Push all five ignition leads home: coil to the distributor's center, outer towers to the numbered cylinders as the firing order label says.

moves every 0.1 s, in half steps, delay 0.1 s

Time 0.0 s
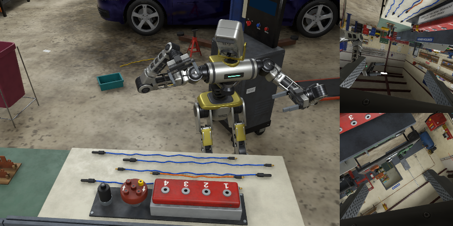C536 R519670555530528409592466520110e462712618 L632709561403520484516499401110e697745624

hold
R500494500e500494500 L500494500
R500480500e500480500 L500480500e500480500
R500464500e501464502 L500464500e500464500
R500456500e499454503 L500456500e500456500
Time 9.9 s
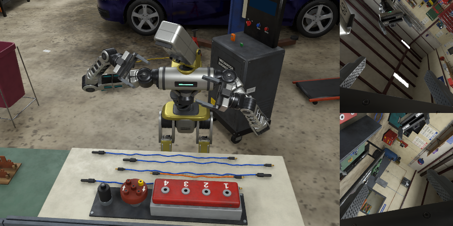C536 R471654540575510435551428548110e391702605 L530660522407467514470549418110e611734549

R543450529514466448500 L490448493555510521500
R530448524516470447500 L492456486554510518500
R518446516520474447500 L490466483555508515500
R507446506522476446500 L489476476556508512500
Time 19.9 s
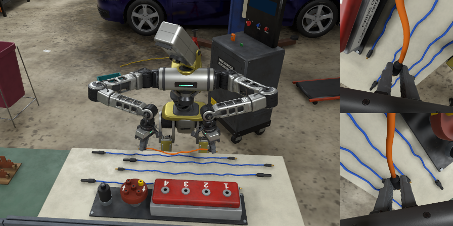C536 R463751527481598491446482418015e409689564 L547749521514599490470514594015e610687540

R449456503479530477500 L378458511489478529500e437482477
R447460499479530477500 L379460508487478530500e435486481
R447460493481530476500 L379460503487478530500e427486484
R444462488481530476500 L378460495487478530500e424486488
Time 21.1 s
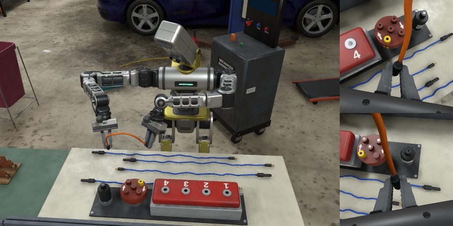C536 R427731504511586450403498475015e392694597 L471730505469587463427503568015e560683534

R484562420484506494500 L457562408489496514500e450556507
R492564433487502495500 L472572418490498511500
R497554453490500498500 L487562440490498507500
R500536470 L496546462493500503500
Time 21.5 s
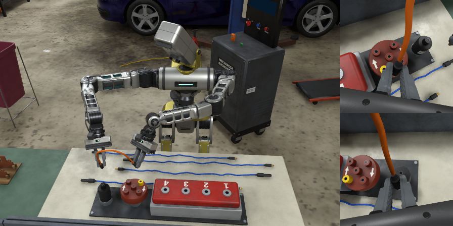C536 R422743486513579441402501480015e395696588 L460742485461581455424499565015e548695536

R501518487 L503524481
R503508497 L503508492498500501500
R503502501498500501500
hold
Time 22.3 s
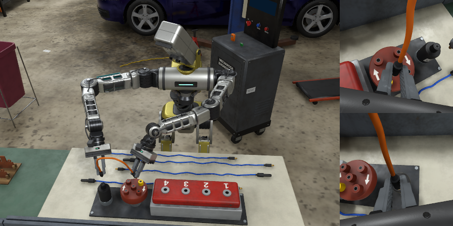C536 R422749482513576437402500480015e396698586 L459749480459577451424500564015e547700537

R502510490472498495500 L495510489478500521500
R502510490471500493500 L493512490478500521500
R503510492473500492500 L493512490480500520500
R500514496481500496500 L495516494485500515500
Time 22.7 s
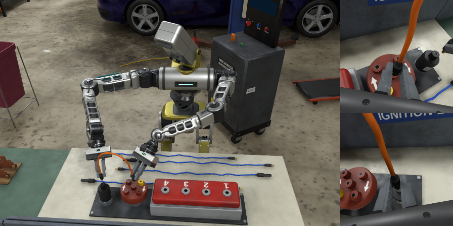C536 R422751480516562423402500480015e394701590 L458751478449563441423499564015e552703535

R501518497488498497500 L498518496491500509500e504518500
R501512497 L499512498495500504500
hold
hold
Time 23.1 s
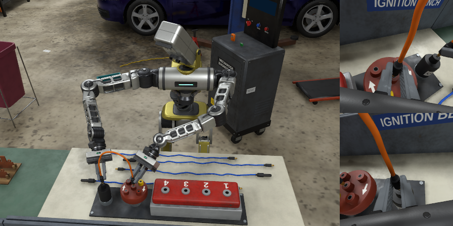C536 R423754479518553417402501479015e394703591 L457754477445554436424498565015e554708535

hold
R500506500 L497504499
R500512500498502501500 L497510499499502498500
R500514500 L498514501
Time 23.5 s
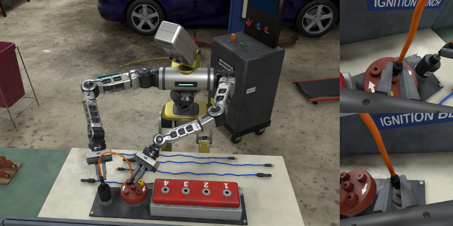C536 R423755479518553417402501479015e394703591 L457755476444554436424498565015e554708535

R500514500501500502500 L500514500
R500516500503500501500 L500516500502500499500
R500522500 L500522500
R500528500504500500500 L500528500503498497500
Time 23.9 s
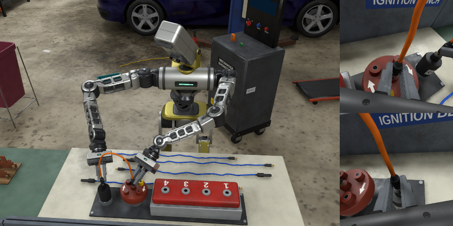C536 R422756479517552416402500480015e394704591 L457757477444553437424498565015e553709535

R500536500 L499532498
R500536500 L500536500505500498500
R500544500509500500500 L499544498
R500544500 L499544498506500495500
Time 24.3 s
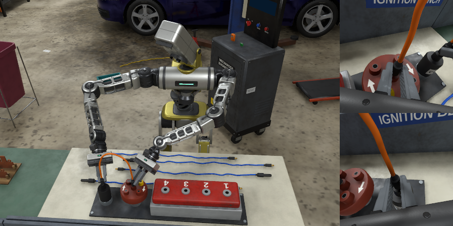C536 R422758479517551416402499480015e394706590 L457758477444552436424499565015e552711536

hold
hold
R500522500504500500500 L500522500505500498500
R500510500 L500510500504500498500
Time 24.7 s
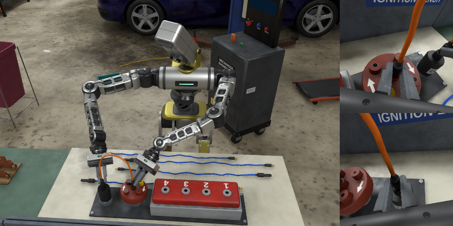C536 R422759479517552416402500480015e395706590 L457759477444552436424499565015e552712536

R500502500504500500500 L500502500
R500496500502500499500 L500496500e495484498
R500494500 L500494500
hold
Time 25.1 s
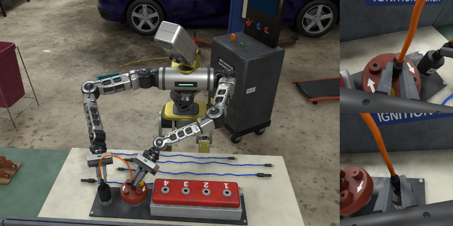C536 R422759479517553417402500480015e394705590 L457759477445554436424499565015e553711535

hold
R501496502500500500512 L500496500500500500512
hold
R501500502 L501500502
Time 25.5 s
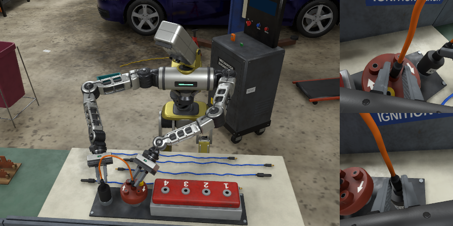C536 R423758479517553417402500480027e394705590 L457758476445554437424498565027e553710536

R497506503 L503504503
R496496515 L516490517
R495482533 L536472537
R494472551502498504500 L561462554501502497500
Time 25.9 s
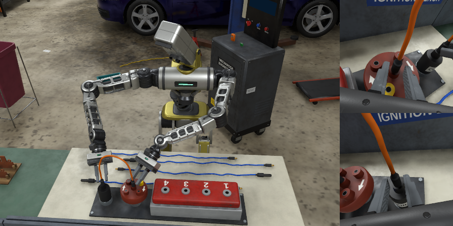C536 R422757481517553417402500480027e394705592 L459756479445554437424498565027e555709535

R497470567503496507503 L582464562505504491503e595456482
R510474577508492514500 L600478558508508483500e600444488
R522484580516488521505e498492534 L613496553509512476500e598444500
R531494574518484527500 L620506548510512474500e595448508
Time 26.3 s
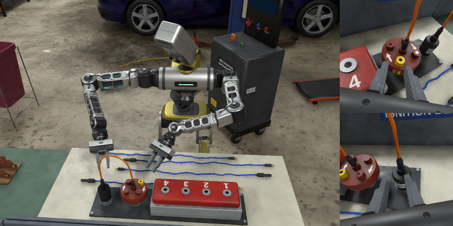C536 R423751496516558420403493476033e391701605 L479750492447561441427503568030e575700531

R535504568519482529500 L622510544511512471505e595446517
R536508561520482530500 L622510544513514470500e588446525
R536508556522482530505 L622510544515514469500e586450532
R535508554521482528500 L622508544513514470500e578454538
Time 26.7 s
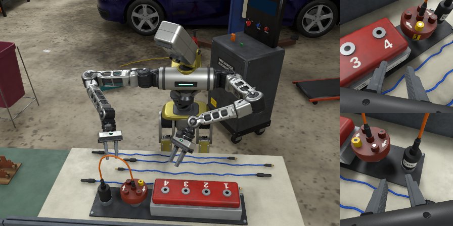C536 R431752511511572432411478461038e391700611 L505751501456575451436512576035e595689534

R533508555519484529500 L622508544513514470504
R532506553520484530500 L623508546515514469500
R532506553520482530504 L625508545515514469500
R532508552521482528500 L624508543512514468500e569478557
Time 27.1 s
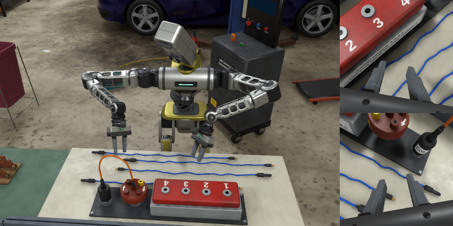C536 R438753523502584445423466446042e391700609 L532753511469588463447517583039e613681543

R527508547521484528503 L625508545512516468505e564484561
R527508536522484530500 L625506545515516469500
R527508527520484530500e515494425 L626506542515514469500e568520568
R529510522519484529500 L626506542512514468500e565532572
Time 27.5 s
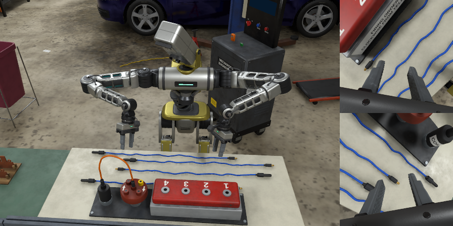C536 R445755532489590459439461431045e392700599 L559754520486595473462520590044e629678557

R529514522519484529504 L627504544512514468504e560542576
R531520526522482530500 L627504544515514469500e553544579
R533524529521482528500 L626506542515514469500e548550584
R531530530519482522500 L626506542512514468500
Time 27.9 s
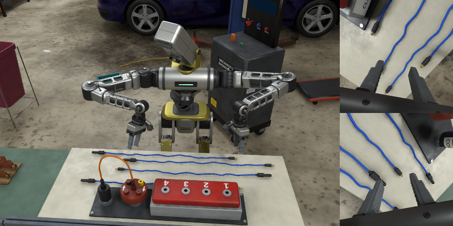C536 R451758538473592470458461418049e398699581 L587755529506598482476519595048e643687574

R527534532518480516503 L626510542513514466504
R519538538521480517500 L617524538516516462500
R512540541522482519500 L603542529520520456500
R503538540520484520500 L577556516519522454500
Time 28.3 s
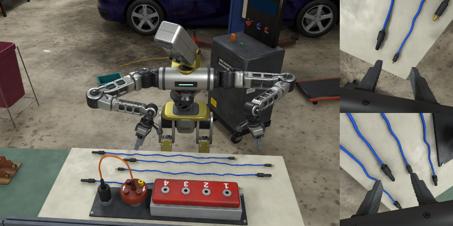C536 R457766545463591479477469408052e405702568 L612758538529595490492513599052e649697590

R494532536516486521500e531506467 L551560506518520457500e488502448
R490522526510492526500e543494455 L526550499514514468500e487504440
R489510516505496531500e552496450 L512538497508510479500
R493504510503498521500e534496468 L505520498503506488500
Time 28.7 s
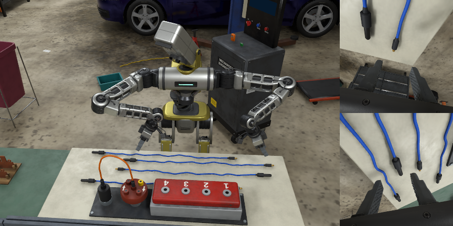C536 R456772552449584485490476403052e413704559 L622770538553584495507502600052e647698583

hold
L498500501
hold
R499504498500500500490 L502504499501500502492
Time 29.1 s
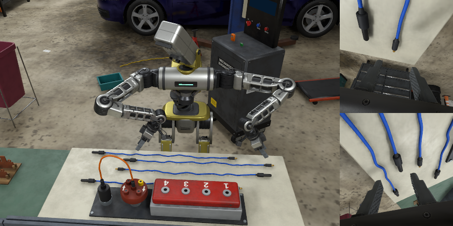C536 R455772553444581485492476403052e418704555 L622771538557582494509501600052e646698579

R487522490 L511524495
R474542481499498498487 L521550493500498500489
R464562474499496498500 L528570490500496500500
R464574472 L530580489501496502500e492530488
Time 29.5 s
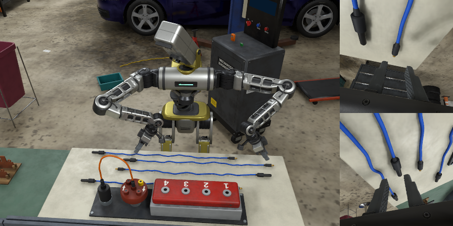C536 R451779550444581484492476403029e416705557 L625779537556583495508500600033e646699578

R474564481 L520568491e492532488
R490544491500498500500 L507546497500500500500
R497522499 L502522499
hold
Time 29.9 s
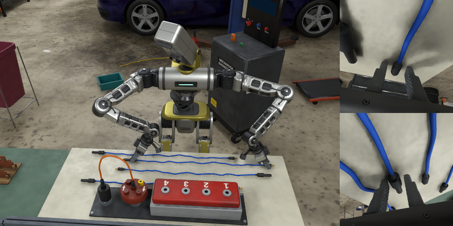C536 R446790547444581483494476403029e414710559 L629792536556583497506500600033e644705575

R500506500499500498500
hold
R500506500499500498471 L500506500501500502467
hold
hold
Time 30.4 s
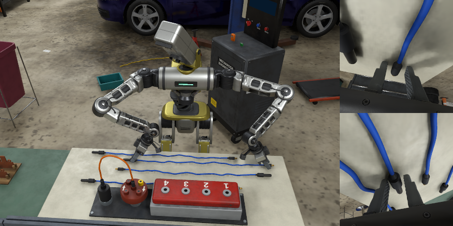C536 R446791547445582483494476403020e414710559 L629792536556583496506500600023e644705575

hold
R499506498500500500500
hold
hold
R508480492499504492500 L496480495496492506500
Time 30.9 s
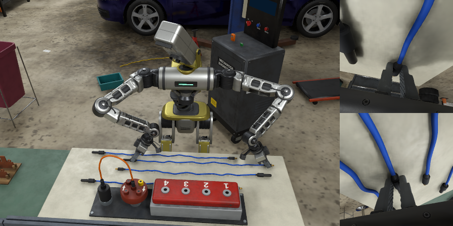C536 R446791547444581483494475403013e414710559 L629792536556583496506500600014e644705575

R518450486497508484500 L486452489489482514500
R526416480493510475500e471442524 L477420482482472519500
R535398476492512468500e467436530 L471404480479466522500
R544392472493514464500 L465400476478464525500
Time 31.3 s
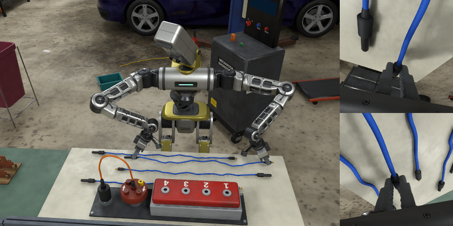C536 R450780544453587483486474404013e410703562 L626782533549587496494508599014e646702580

R551392473493516464500 L461404476477462528500
R562396472492516462500 L457410477477462528500
R568400472492516462500 L456416480478462525500
R577404470491518460500 L452420480478462525500
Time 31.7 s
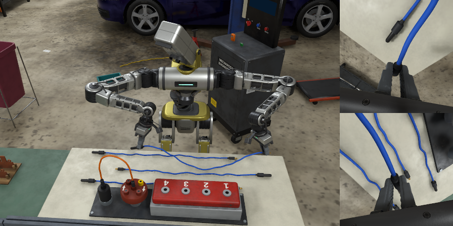C536 R461757538477595481468474409013e405693568 L617760528531595492463520591014e648698586

R581406471490518458500e512466492 L447424480476464526500
R583406470490516458500e514464492 L445428480476464526500
R583406470491516460500 L444430481476464526500
R583406470491516460500 L444428481477464528500
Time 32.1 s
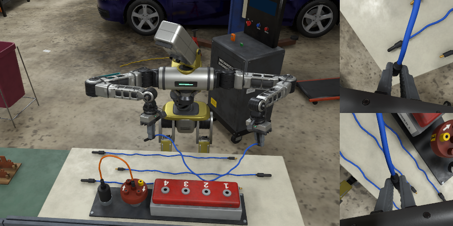C536 R478735531504597475449481416013e408685567 L606743524516597482435524572014e648695585

R579404467492514462500 L445426479477462528500
R574402460491514465500 L445424479476462526500e492472482
R570408451492514466500 L444420477476462526500
R562426429493512470500 L444416472475462528500
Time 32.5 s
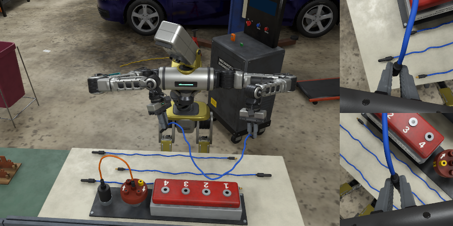C536 R496714523527591468436492424013e414679562 L594727520504595468413519546014e646691581

R552452405495508478500e544488467 L444416468477464528500
R536488390497504488500 L441418452478466525500
R520520386496502495500 L441430432479468522500
R510556395 L449466409487478515500
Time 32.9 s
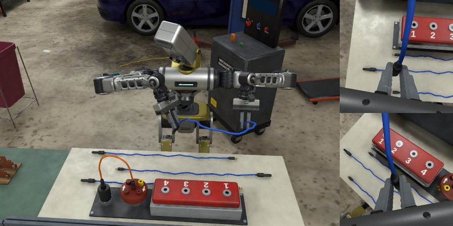C536 R507702504539584463430501428013e423677554 L581708512497588452402506518014e642684573

R506582410497500497500 L460506395496490506500
R502602427494500496500 L472548398503498503500e456502441
R498612442 L482578410509500500500e462514449
R497612453495500498500 L491592425511500500500e467524456
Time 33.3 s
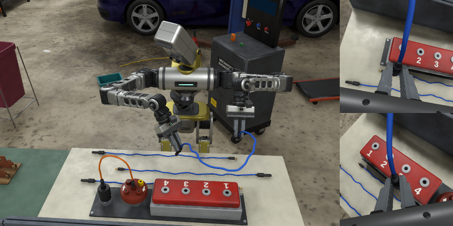C536 R509718484541582460430501429013e429687548 L571708491496586449400499507014e631680558

R496608462497500497500 L495596439512502497500e470528461
R497584473497498497500 L497578458510502498500
R499554483 L499554474508500499500
R499526494497500499500 L502528490
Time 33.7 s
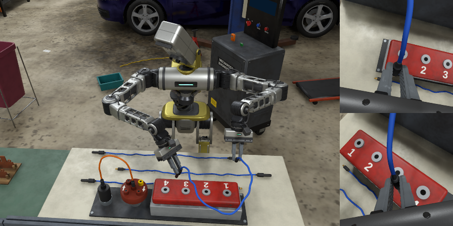C536 R509740475543580459430500428013e431699546 L569726478496590457400499507014e624685550

R499508498
L503500501
hold
hold
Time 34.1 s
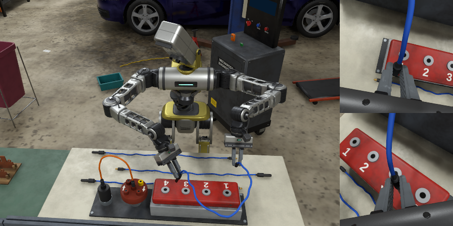C536 R508744474543579458430500428013e431701546 L569730476497591458400500507014e623687549

R505502498496500495500e496498502 L500500500
R512502492488500488500
R518504487481500482500
R525504487479500478500
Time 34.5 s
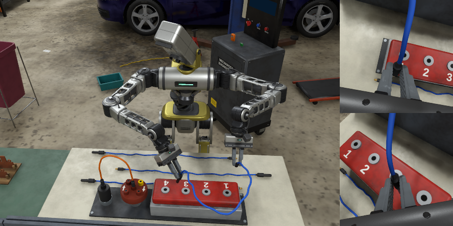C536 R510744473546576454430500428013e430701546 L569730476497591458400500507014e623686549

R525504487479500477500
R520506487479500478500
R514512492485500485500
R509518496491500491500
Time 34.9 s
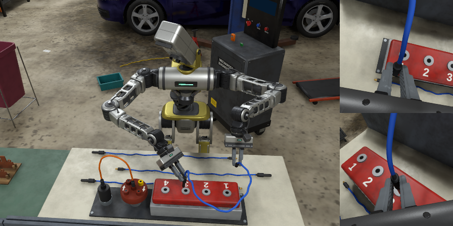C536 R515745470557559444430500428013e428708548 L569730476497591458400500507014e623687549

R505518498496500495500
R502514499
R500512500
R500514500
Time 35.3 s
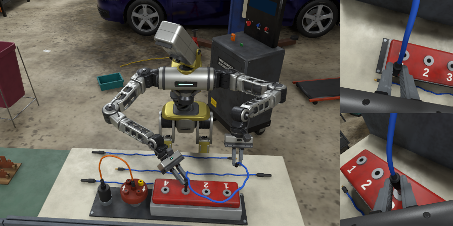C536 R516749470560554441430500429016e428712549 L569730476497591458400500507014e623687549

R500520500501500502500
R500526500
R500530500
R500534500501500502500
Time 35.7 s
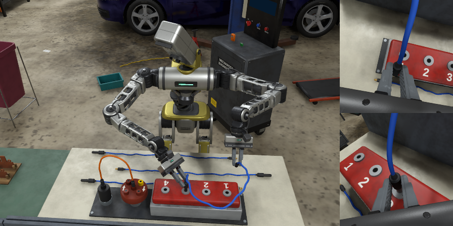C536 R516753470560555441430500429019e429714549 L569730476497591458400500507014e623687549

R500544500
R500548500503500503500
R499554498
R500548500
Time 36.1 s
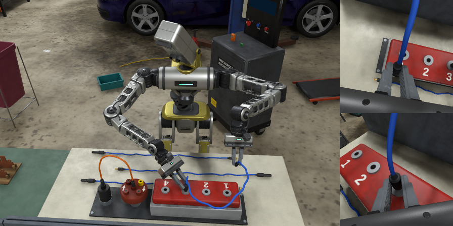C536 R516757470560554441430499428019e429717549 L569729477497591458400500507014e623686549

R500538500504500505500
hold
hold
hold
